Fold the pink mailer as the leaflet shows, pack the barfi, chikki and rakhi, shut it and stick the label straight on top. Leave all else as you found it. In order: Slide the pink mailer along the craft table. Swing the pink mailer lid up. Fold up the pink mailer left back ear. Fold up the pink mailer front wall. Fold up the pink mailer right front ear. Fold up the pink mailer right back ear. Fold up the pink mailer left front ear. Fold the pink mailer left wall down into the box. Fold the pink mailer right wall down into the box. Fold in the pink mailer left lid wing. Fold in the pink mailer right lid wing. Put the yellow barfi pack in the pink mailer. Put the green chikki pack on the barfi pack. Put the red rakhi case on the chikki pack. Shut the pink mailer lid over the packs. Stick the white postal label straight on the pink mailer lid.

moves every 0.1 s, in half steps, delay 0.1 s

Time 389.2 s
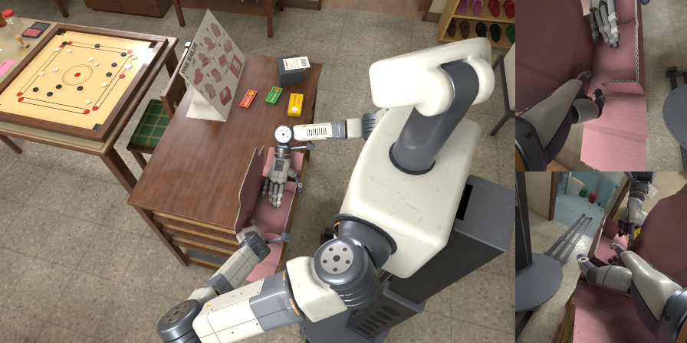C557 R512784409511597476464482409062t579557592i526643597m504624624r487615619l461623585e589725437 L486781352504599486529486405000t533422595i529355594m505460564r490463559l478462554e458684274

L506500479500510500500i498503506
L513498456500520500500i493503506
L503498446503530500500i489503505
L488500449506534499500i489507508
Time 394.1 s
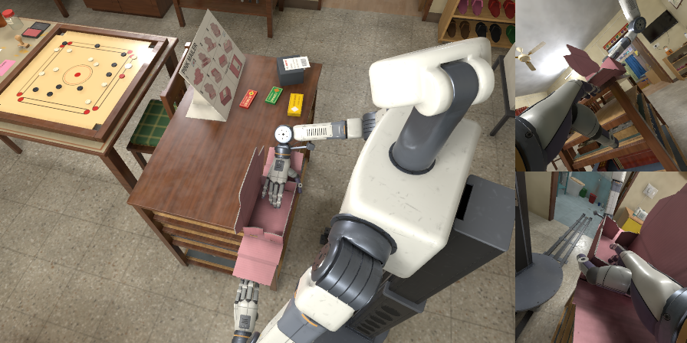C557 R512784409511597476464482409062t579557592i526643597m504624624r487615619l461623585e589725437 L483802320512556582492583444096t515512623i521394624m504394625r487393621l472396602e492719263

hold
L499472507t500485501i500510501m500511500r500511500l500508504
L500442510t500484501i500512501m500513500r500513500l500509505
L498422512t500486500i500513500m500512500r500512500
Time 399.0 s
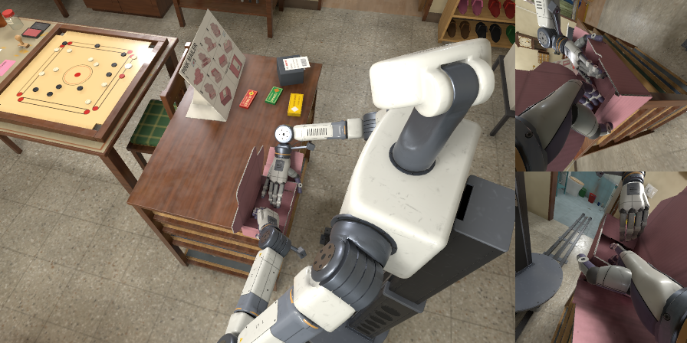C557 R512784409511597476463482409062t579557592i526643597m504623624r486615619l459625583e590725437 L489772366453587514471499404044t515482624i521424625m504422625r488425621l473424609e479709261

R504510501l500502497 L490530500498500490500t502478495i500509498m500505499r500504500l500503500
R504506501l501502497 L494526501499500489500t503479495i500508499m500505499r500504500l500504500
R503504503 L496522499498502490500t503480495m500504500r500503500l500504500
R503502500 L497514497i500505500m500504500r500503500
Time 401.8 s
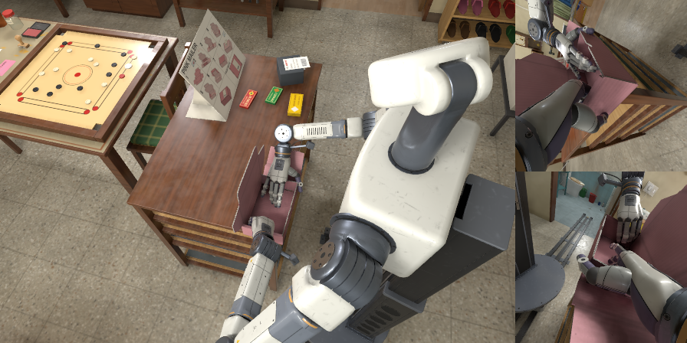C557 R512784410513596476463483409061t579557593i526643597m503622625r486614620l458628577e590725437 L487778363460591512470500405009t516462622i520438624m504438624r488439621l472438609e478706259

hold
hold
hold
hold
hold
hold
Lt506488496i499513495m500504499r501503499
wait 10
Lt505484494i500514495m501504498r500504498
Lt506481492i500516494m501505498
Lt506480492i500517494
Lm500506498
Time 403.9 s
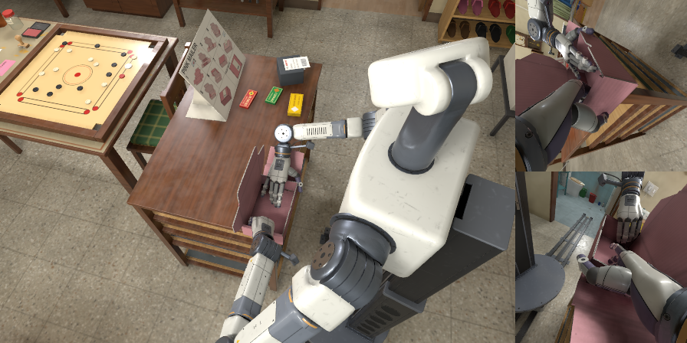C557 R512784410513596476463483409061t579557593i526643597m503622625r486614620l458628577e590725437 L487778363460591512470500405008t516461622i521439624m504439623r488440621l472438609e478706259

Ll501501500
Lt505480492i499517494m500506498
hold
hold
Lt506479491i499518493m500507497l500501500
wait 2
L498506496507498511500t506481493i500517494m501506498l500501500
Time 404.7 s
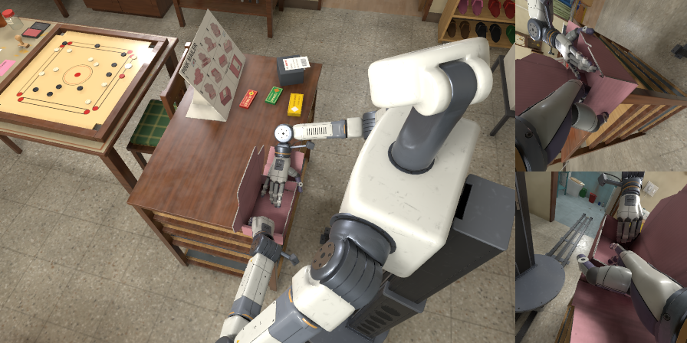C557 R512784410513596476463483409061t579557593i526643597m503622625r486614620l458628577e590725437 L487778363460591512470500405007t516461622i520440625m504440623r488440621l473440609e478706259

L497504497512498523500e535520479
L495502496517498530500t505482493i500515494r500502499
L494500498516498531500
L494498498517498532500
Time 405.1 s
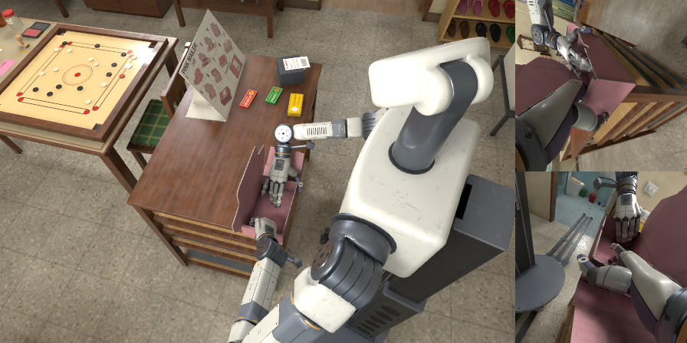C557 R512784410514596476462483409060t578558592i526643597m503622625r486614620l458628577e590725437 L486778363447583519470503405007t516462623i520440625m505440624r487440621l473441609e486710255

Rl502495507 L496496499517498530500
L498498499512500520500t504483493i500514495l500502499
R502504501l503495507 L498498499505500509500i500513495r500502499
Rm500497501l502495506 L497498500m499505497
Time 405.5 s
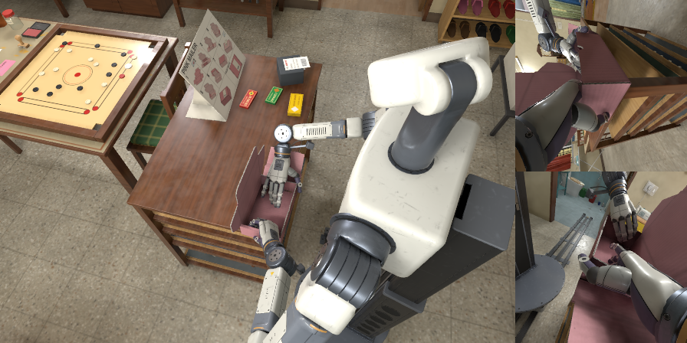C557 R512783409514596476462483409059t578559592i526643597m503622625r487614620l460624584e590725437 L485778362435571525470506405007t518463623i521441625m505440624r487440621l473440609e493714252

Rm500496501l502494506 Lt502482493
Rm500496502l500496504
L497502500
L497508500
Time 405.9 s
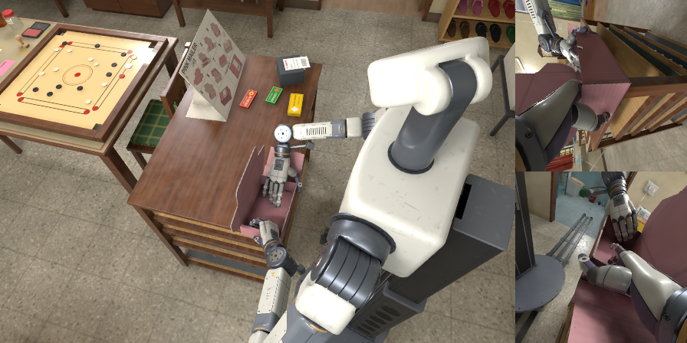C557 R512783409514596476463483409058t577559592i526643597m503621625r487614620l462618590e589725437 L485778362435572525470506405007t519463623i522441625m504440623r487440620l472441609e493714252

L497512500t500482493l501501500
Rl498505494 L498518499
Rr500497501 L498522499
Rl499504496 L498526499t500479491i499510496m501503500r501500500l500501500
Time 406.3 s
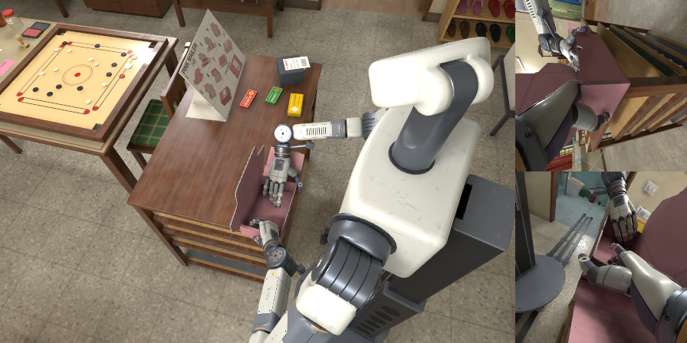C557 R512783409514596476462483409058t577559592i526643597m503621625r487614620l461619589e589724437 L485778363435572525470507405007t517463623i521442624m503440623r487440620l473440609e493714252

Rr500497501 L498526499
L497526497
L497526497
Ll501502499
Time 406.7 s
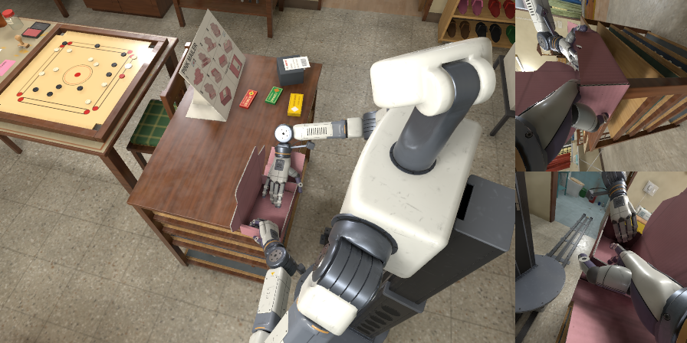C557 R513783409514596476462483409058t577559592i526643597m503620626r487613620l460623585e589725437 L486779363436573524471507404005t515462623i521444624m504442624r488440620l472440609e493714253

hold
hold
L496526499l501501500
L496530499
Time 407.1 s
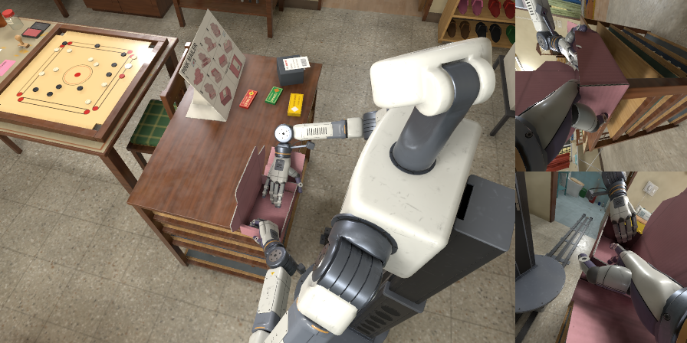C557 R513783409514596476462483409058t577559592i526643597m503620626r487613620l460623585e589725437 L486779363436573524471506404005t514462623i521444624m504441624r488440620l472440609e493714253

L496532499
L496534499
hold
hold
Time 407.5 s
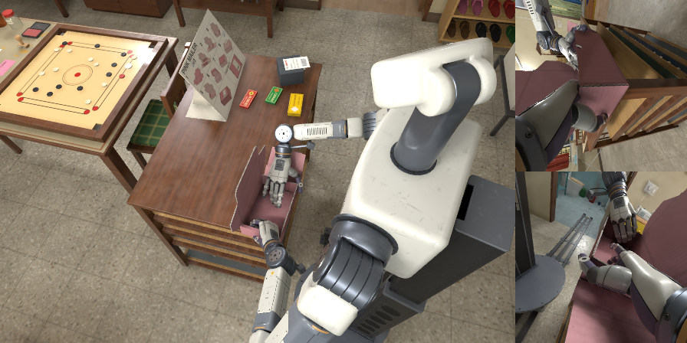C557 R513783409514596476462483409058t578559592i526643597m503620626r487612620l460623585e589725437 L486779363437574524471507404005t513462623i521444623m504442624r488440620l472440609e493714253

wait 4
L494534498
hold
hold
L494524498
L497514497
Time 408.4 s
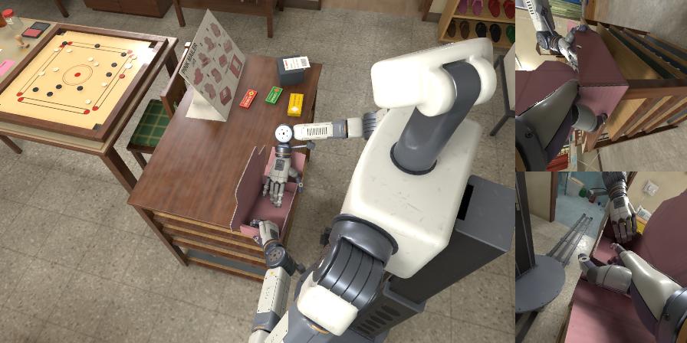C557 R513783409514596476462483409058t578559592i526643597m503620626r487612620l460623585e589725437 L486779363437574524471507404005t513462623i521444623m504442624r488440620l473440609e492714253

L497504497
L497496497
R497500503 L498494499
R497498503 Li499509497l499502499
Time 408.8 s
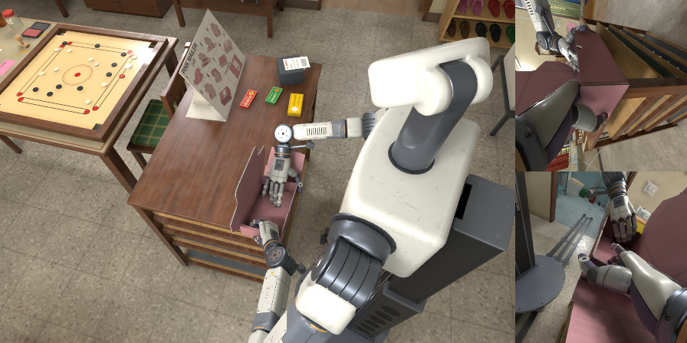C557 R512783409514596476463483409058t578559592i526643597m503620626r487613620l460623585e590725437 L486778362436573523471505404005t515461623i521443624m504441624r488439620l473440609e493714252

R499498502 Lt502479491i499511496m500504498
Rm500497501r500497501l500501499
R499502502m500497501r500497501l500502497 Ll500501500
Rm500497501r500496501
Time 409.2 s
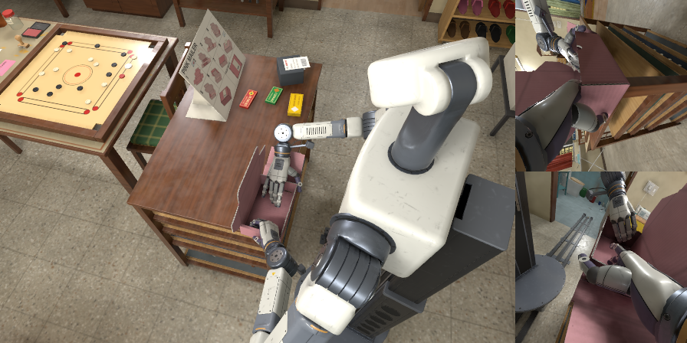C557 R512783409514596477463483409057t577559592i526643597m503619626r487612621l460624584e590724437 L485778362435572524471505404005t514462623i521443624m504441624r488439620l472440609e494714252

Rm500497501l500502497
Rl500502497
Rm500497501
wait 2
L500498503
hold
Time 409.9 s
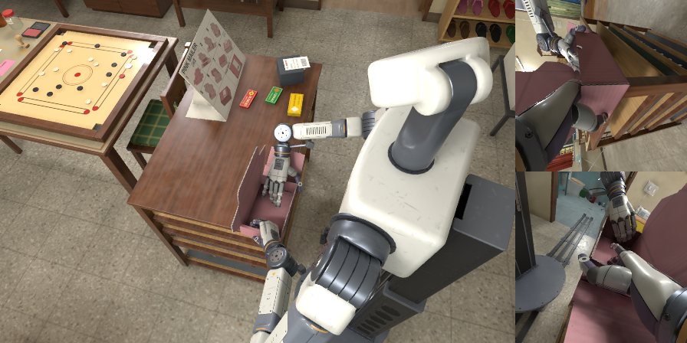C557 R512783409514596476463483409057t577559592i526643597m503618626r487610621l460624584e589724437 L485778362434572524471506404005t514462623i521443624m504441624r488439620l473440609e494714252

Lt501479491m500503499
hold
hold
L502502501
L502508501
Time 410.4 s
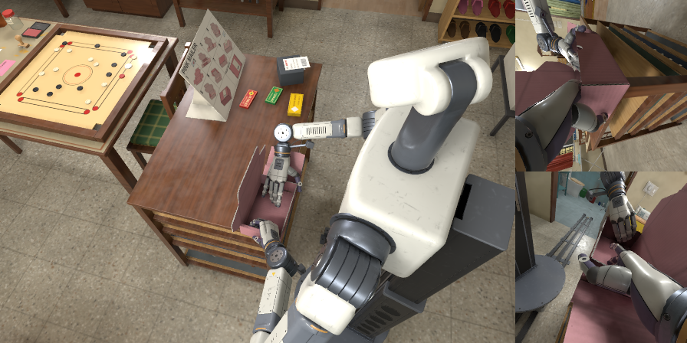C557 R512783410514596476463483409057t578559592i526643597m503617627r487610621l460624584e590724437 L485778362434571524471506404005t514462623i521443624m504441624r488439620l473440609e494714252

L500512500
L500518500
L500522500
L498526499t504478491
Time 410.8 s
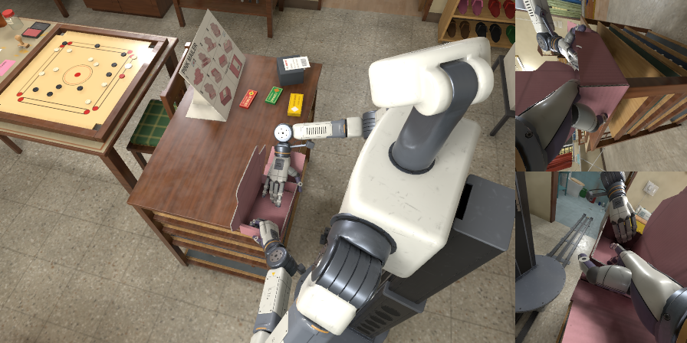C557 R513783409514596476463483409057t578559592i526643597m503617627r487609621l460624584e589724437 L485779363435572524471507404005t513462623i520444624m504442624r488440620l472440609e494715253

L500526497
L500528497
Rr500498501l499502497 Li500509497
Rr500497501 Lt505478491
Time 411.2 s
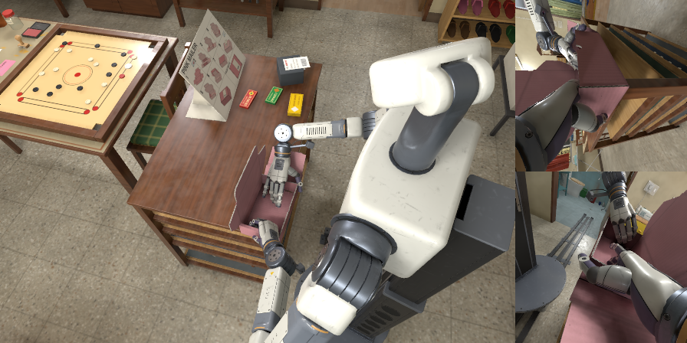C557 R513783409515596476463483409056t578559592i526643597m503617627r487608622l460625583e589724437 L485779363437574524471507405005t512462623i521444624m504442624r488440620l472440609e493714253

Rr500496501 L500528497
hold
Rm500497501
Rm500496501r500497501
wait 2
L498530496
L498532496
L498534496
hold
L498534496
hold
L498534496
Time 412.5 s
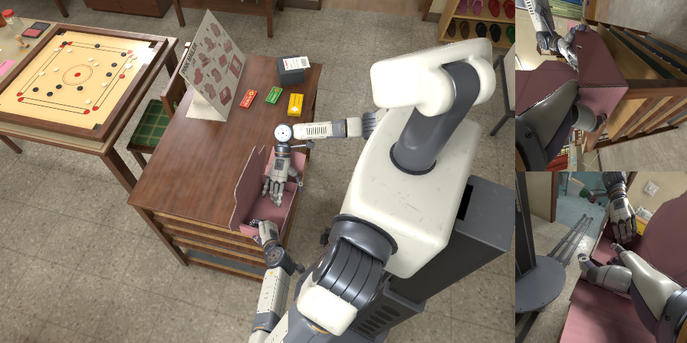C557 R513783409515596476463483409056t578559592i526643597m504615627r487607622l460625582e589724437 L485779363437574525471507405004t512462623i521444624m504442624r488440620l472440609e493714253

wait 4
Rt513480501m500501500r500501500
Rt513483499m500501500r500501500
Rt514483498m499500500r499500500
Rt507487497m499498500r499499500
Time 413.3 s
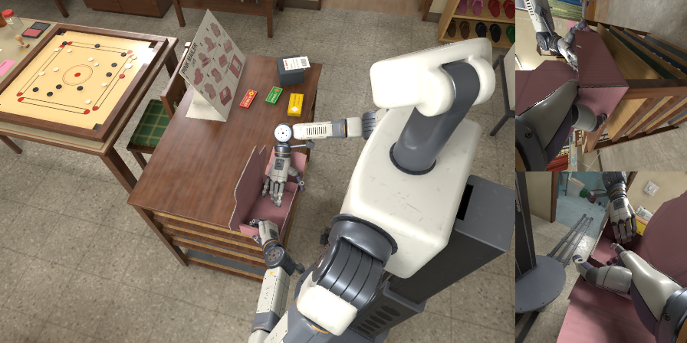C557 R513783409515596476463483409069t587546593i526643597m504616627r488608622l460625582e589724437 L485779363438574525471507405004t512462623i521444624m504442624r488440620l472440609e493714253

Rt504489498
Rt502490499
Rt501491499
Rm500499501
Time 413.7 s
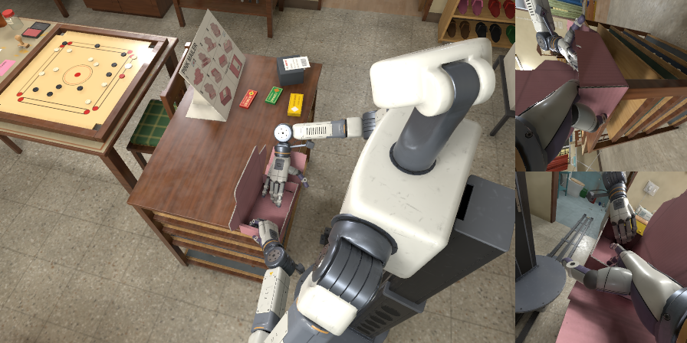C557 R513783409515596476463483409083t595531590i526643597m504616626r488608622l460625582e589724437 L486779363438574525471507405004t512462623i521444624m504442624r488440620l472440609e493714253

hold
Rt500499500
Rm499499500
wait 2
L498526496t505482493i499507497m500502499
L499516494t505484494i500506497m500501499
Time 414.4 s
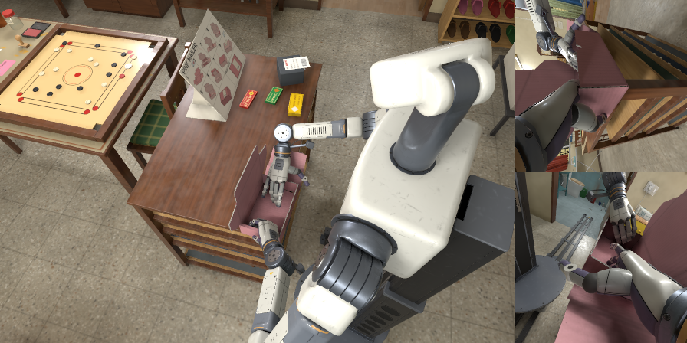C557 R513783409515596476463483409088t595527589i526643597m504616627r488608621l460625582e589724437 L486779363438574525471507405004t512462623i521444624m504442624r488440620l472440609e493714253

L501508496t505486495i500505498r500499501
Rr499498501 L501502496t505487496m500501500
L501502496t504488496i499505499m500501500
Lr500501500
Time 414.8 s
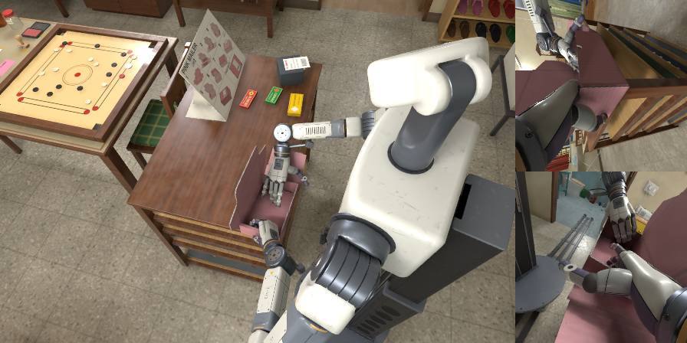C557 R512783410515596476463483409088t595527589i526643597m504616626r488609621l460625582e589725437 L485779363437573524471506405005t513462623i521443624m504441624r488439621l472439609e493714253

L500504497t503489496i500505498
Rr499499500 Lt503490497
Lt502490497
Li499504499m500501500
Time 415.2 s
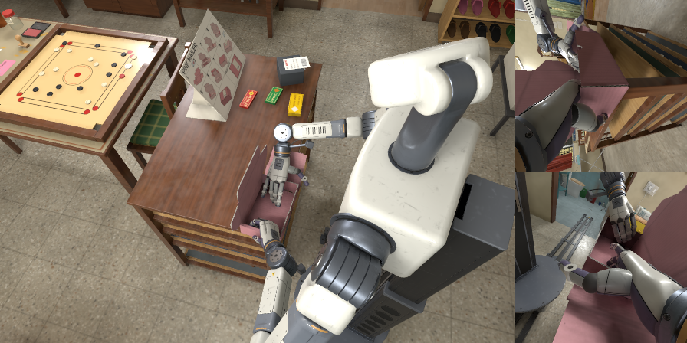C557 R512783410515596476463483409088t595527589i526643597m504616626r488609621l460625582e589724437 L486778363435572525471506405006t513463623i521443624m504441624r488439621l473439609e494715252

L500506497
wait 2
Lt501493498i500503499m500500499
Lt501495498i500502499
Lt501496499i500501499m500499500l499501500
Lt501497499m500498501
Lt501498500i501500500
Lr499500500l500501500
hold
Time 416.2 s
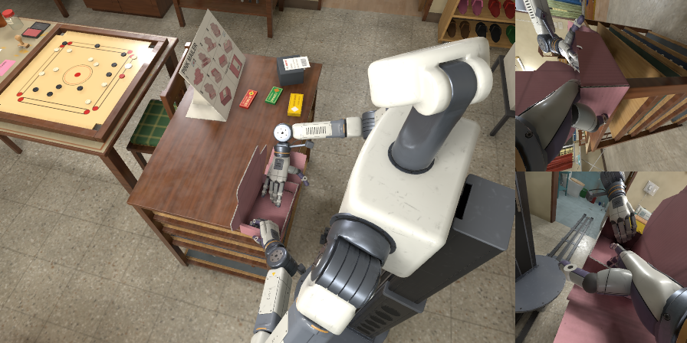C557 R512783410515596476463483409088t595527589i526643597m504616626r488609621l460625582e589724437 L486778363435572525470507405009t513464624i521442625m504439625r488439621l472440610e494715252

Lt500498499i499500500l501501500
Li499500500
hold
hold
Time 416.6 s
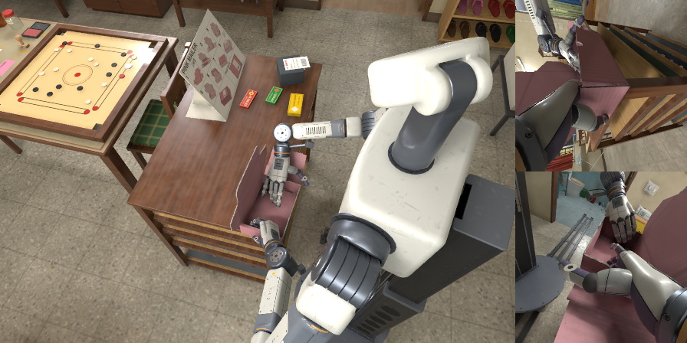C557 R512783410515596476463483409088t595527589i526643597m504616626r488609621l460625582e589724437 L486778363435572525470507405010t513465624i521441625m504439625r487439621l473440610e494715252

R499500502
hold
R499498502
hold
R498500499
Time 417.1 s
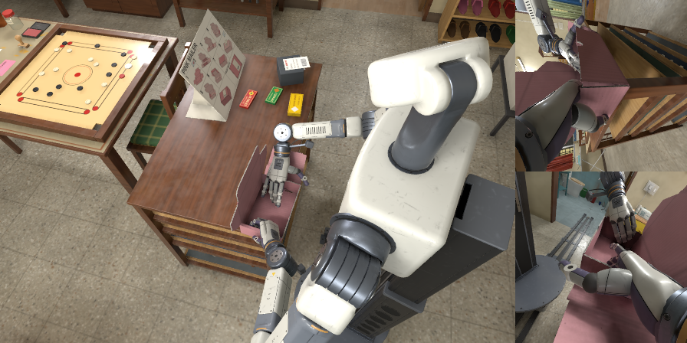C557 R512782410515596477463484409088t595527589i526643597m504616627r487609621l460625582e589724438 L486778363435572525470507405010t513465624i521441625m504439625r487439621l473440610e494715252

hold
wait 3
R500500500 L500500500500500500500
hold
Lt501498500
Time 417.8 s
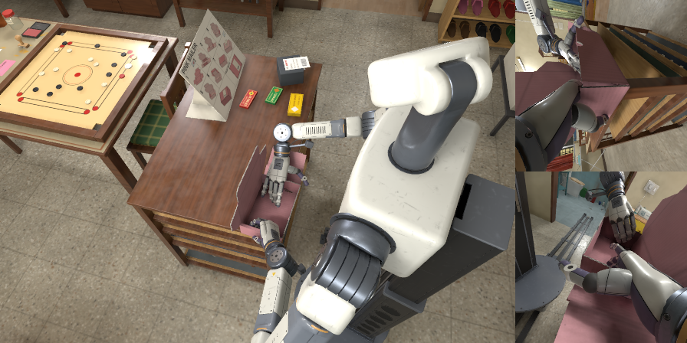C557 R512782410515596477462484409088t595527589i526643597m503615627r487608621l460625582e589724438 L486778363435572525470507405010t513465624i521441625m504439625r487439621l473440610e494715252

hold
hold
hold
R500500500500500503500
hold
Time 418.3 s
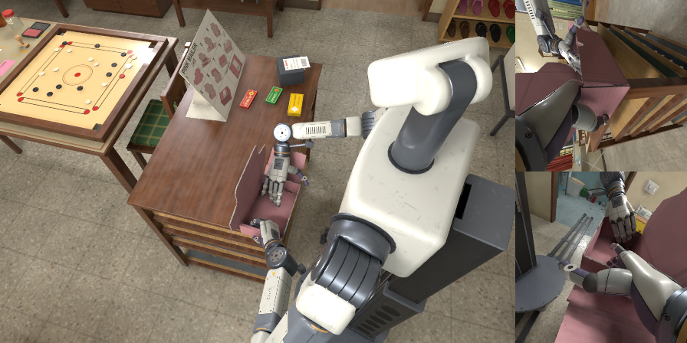C557 R512782410515596477462484409088t595527589i526643597m503615627r487608621l460625582e589724438 L486778363435572525470507405011t514465624i521441625m504439625r487439621l473440610e494715252

R502500501500500503500t500502500
R502500501499500502500t501505500
Rt501507500
Rt501506500
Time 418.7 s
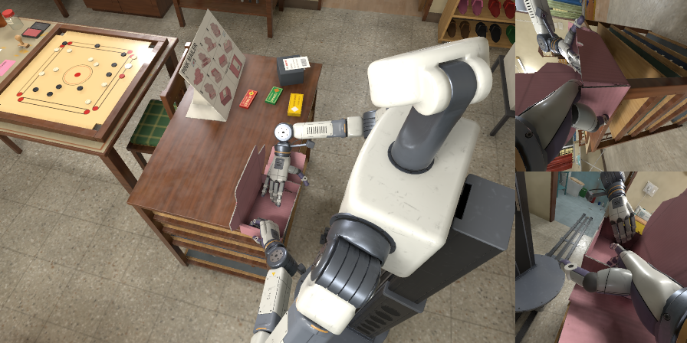C557 R512782410513596476463483409085t596529589i526643597m503615627r487608621l460625582e590724438 L486778363435572525470507405011t514465624i521441625m504439625r487439621l473440610e494715252

Rt501505500
Rt500503500
hold
Rt500501500
hold
R501500498
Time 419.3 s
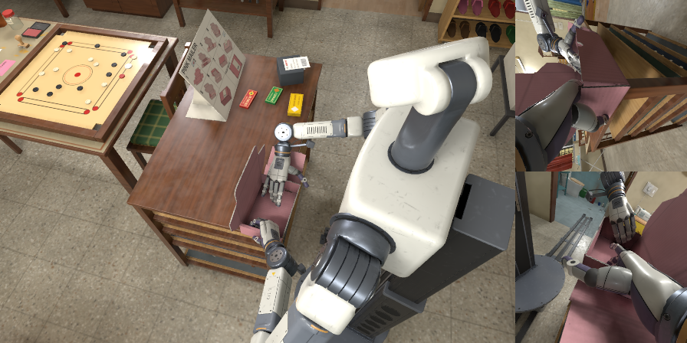C557 R512782410514596476463483409079t596536589i526643597m503615627r487608621l460625582e590724438 L486778363435572525470507405011t514465624i521441625m504439625r487439621l473440610e494715252

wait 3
Rt495511503
Rt491517502
Rt490517502
Rt489517500
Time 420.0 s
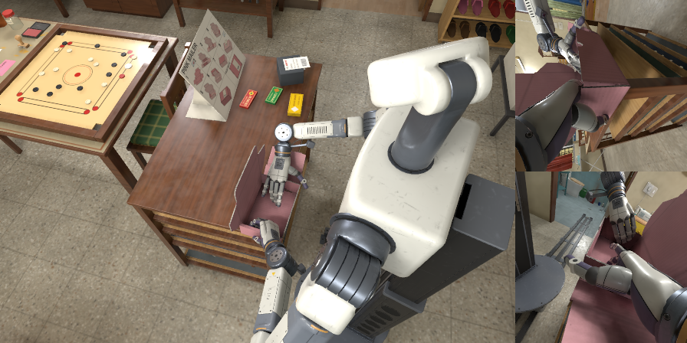C557 R512782410514596476463483409067t591547591i526643597m503615627r487608621l460625582e590724438 L486778363435572525470507405011t514465624i521441625m504439625r487439621l473440610e494715252

Rt491514499
Rt493511499 Ll500501499
Rt491514498
R498500499t490514497
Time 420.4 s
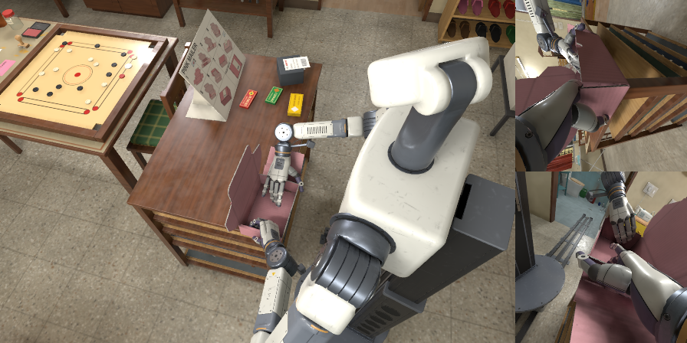C557 R513782410513596476463483409053t582561591i526643597m503615627r487608621l460625582e590724438 L486778363435572525470507405012t514466625i521441625m504439625r487439621l473441609e494715252

Rt489514497 Li500501500l500499500
Rt492510497
Rt497503498
Rt505493500 Ll500499500
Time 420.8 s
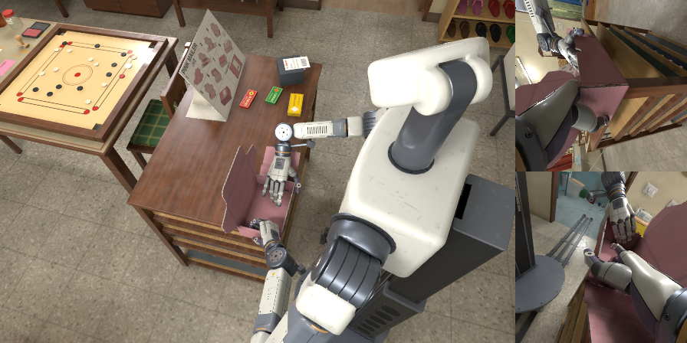C557 R513782410513596476463482409039t572575588i526643597m503615627r487608621l460625582e590724438 L486778363435572525470507405013t514468625i521440626m504439625r487439621l473440609e494715252

Rt508490501
Rt510487502m501496500r500494501
Rt507489503m500491502r500493502 Ll500499500
Rt502497502m500491502r500493501
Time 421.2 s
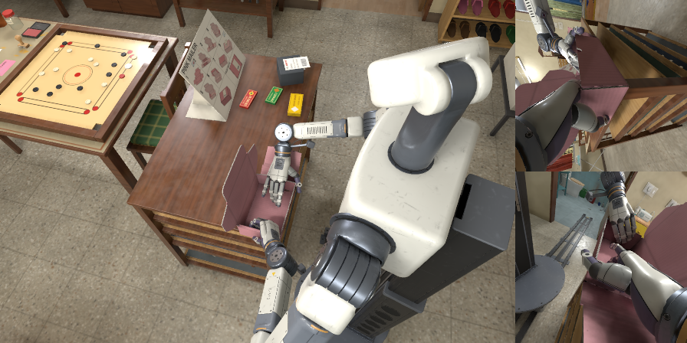C557 R512782410513596476463483409048t579566589i526643597m503614627r487607622l460625582e590724438 L486778363435572525470507405012t514467625i521440626m504439625r487439621l473440609e494715252

Rt498502502m500492501r500495500 Lt500496499
Rm500492501
Rt498503500m500491501r500497500
Rt497504500m500490501r500496500
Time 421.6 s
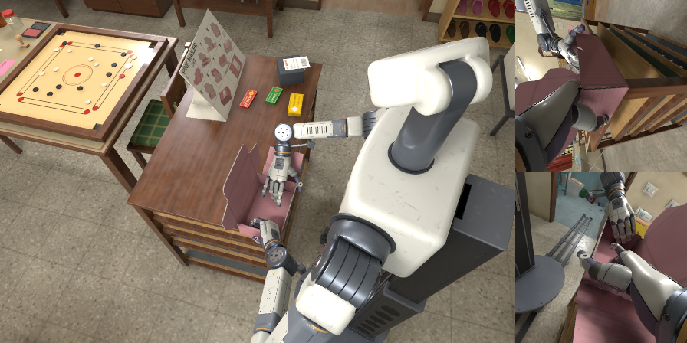C557 R512782409513596476463482409046t581563591i526643597m504605628r487598623l460625582e590724438 L486778363435572525470507405012t514466624i521440626m504439625r487439621l473439609e494715252

Rt496505499m500490501
Rm500490501r500497499
Rm500490501r500497499
Rm500490501
Rt498502499r500498500
hold
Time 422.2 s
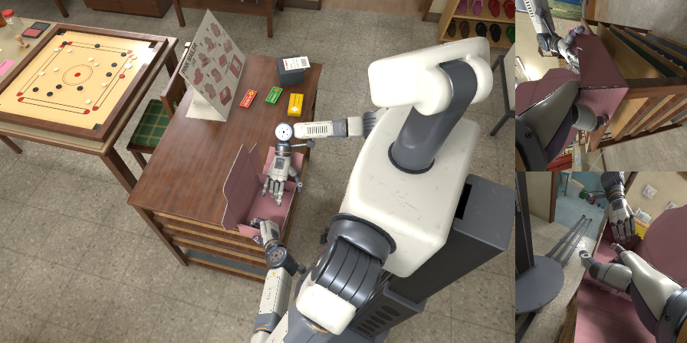C557 R512782409512596475463481409041t579565591i526643597m504599629r487592622l460625582e590724438 L486778363435572525470507405012t514466624i521440626m504439625r487439621l473439609e494715252

Lt500494499i500503499m500501500l500499500
Lt500488496i500507498m500503499r501501500
Lt501480492i500511496m500505498r501502500
Rt502499501 Lt502477491i499511496
Rt503498501 Lt502478491m500504499r500502499
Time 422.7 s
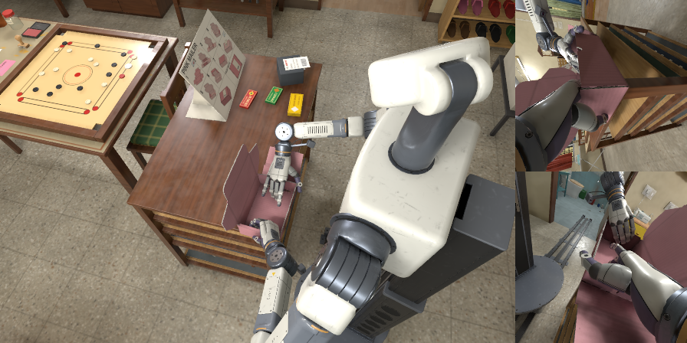C557 R512781409512596475463481409040t579565591i526643597m504597629r487591622l460625582e590724438 L486778363435572525471506405005t513463624i521444625m504442624r488440621l473438609e494715252

Rt503497501 Lm500503499r500502499
Li500509497
Rt499501500 Lr500501500
Rt498503499
hold
Rt497503499 L500504503
Rt498502499 L500510503
L499514502
